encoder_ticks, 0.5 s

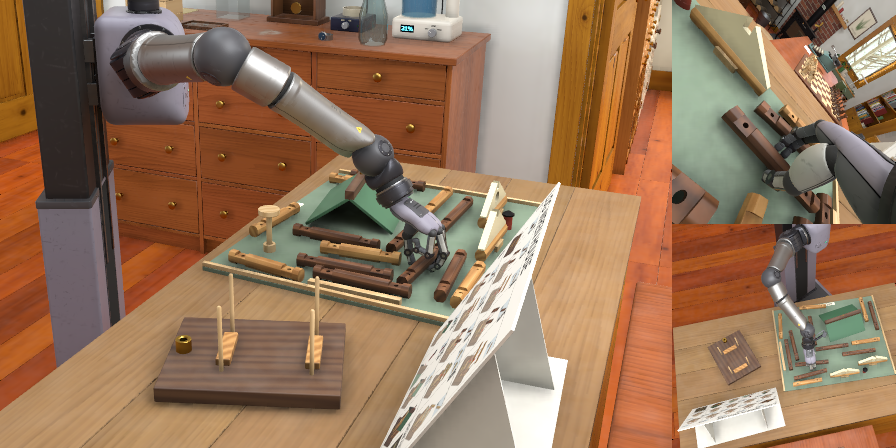R joints 121 56 22 85 -111 -33 77, 555 -414 24, -1 0 -100, 85 -53 -1, 27, tips 13 20 105, 20 59 105, 5 59 105, -8 34 56. Torso joints 733. Base. Camera 311 -1739 643, 7 92 -38, 100 -6 2
3426,2685,2299,3010,782,1670,2927,27,13,20,105,20,59,105,5,59,105,-8,34,56,733,0,0,2048

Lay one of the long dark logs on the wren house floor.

3420,2684,2300,3007,777,1675,2934,15,13,26,105,20,54,105,5,54,105,-8,34,56,733,0,0,2048
